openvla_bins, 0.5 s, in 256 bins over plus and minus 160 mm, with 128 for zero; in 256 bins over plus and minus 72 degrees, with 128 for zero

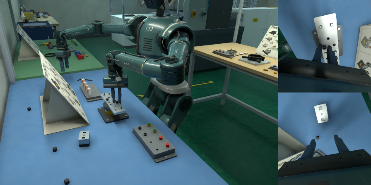R -480 -159 1420, -1 91 41, 9 -41 91, 58. L -107 36 1049, 0 91 41, -100 1 -2, 17. Base. Camera 556, 1 -91 -42

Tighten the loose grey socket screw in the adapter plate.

128 128 128 128 128 128 136 128 128 128 128 127 128 0 128 128 128
